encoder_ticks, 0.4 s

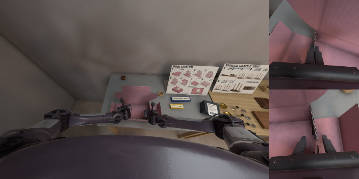R joints 37 36 -102 90 9 -53 91, 428 -111 31, 58 1 -82, 2 -100 0, 45. L joints 32 32 -93 89 16 -69 93, 447 120 57, 59 21 -78, 31 -95 -2, 2. Torso joints 945. Base. Camera 123 4 824, 56 3 -83, 5 -100 0
2468,2459,891,3067,2151,1448,3083,45,2411,2408,991,3057,2233,1268,3101,2,945,0,0,2048

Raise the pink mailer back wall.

2463,2441,912,3035,2126,1463,3089,45,2400,2404,1009,3047,2209,1275,3097,0,944,0,0,2048
